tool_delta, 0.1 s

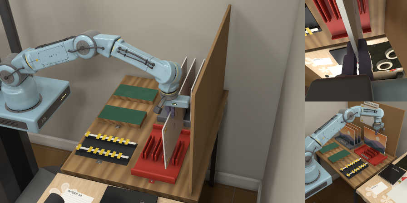R 36 929 1153, 4 100 -2, 95 -5 -30, 4. Base. Camera 1181, -2 60 80, 100 4 0

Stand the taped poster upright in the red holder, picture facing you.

R496518502501500500497
